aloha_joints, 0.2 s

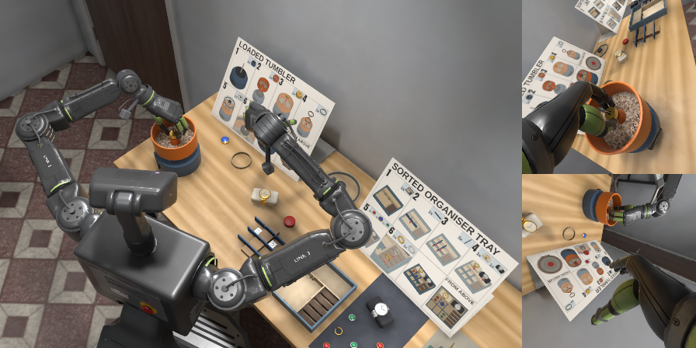R joints 114 43 -73 109 88 -74 -46, 498 -113 358, 82 -17 -55, -1 95 -31, 96, tips 15 -12 123, 21 106 124, 4 106 125, -13 107 122, -28 104 102. L joints 99 61 -91 96 122 -67 -46, 478 226 145, 2 -4 -100, -24 97 -4, 22, tips 14 -29 124, 24 -65 125, 6 -66 126, -10 -42 56, -22 -42 51. Torso joints 318. Base. Camera -410 -533 1522, 51 26 -82, 44 -90 -1
[1.732, 1.066, -1.594, 1.667, 2.126, -1.162, -0.803, 0.23, 0.014, -0.029, 0.124, 0.024, -0.065, 0.125, 0.006, -0.066, 0.126, -0.010, -0.042, 0.056, -0.022, -0.042, 0.051, 1.992, 0.758, -1.269, 1.900, 1.534, -1.294, -0.796, 1.00, 0.015, -0.012, 0.123, 0.021, 0.106, 0.124, 0.004, 0.106, 0.125, -0.013, 0.107, 0.122, -0.028, 0.104, 0.102, 0.318, 0.000, 0.000, 0.000]

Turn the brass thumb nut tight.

[1.770, 1.129, -1.630, 1.801, 1.963, -1.034, -0.472, 0.26, 0.015, -0.027, 0.124, 0.023, -0.068, 0.125, 0.006, -0.069, 0.126, -0.010, -0.042, 0.057, -0.022, -0.041, 0.052, 1.993, 0.758, -1.269, 1.901, 1.535, -1.294, -0.795, 1.00, 0.015, -0.012, 0.123, 0.021, 0.106, 0.124, 0.004, 0.106, 0.125, -0.013, 0.107, 0.122, -0.028, 0.104, 0.102, 0.318, 0.000, 0.000, 0.000]
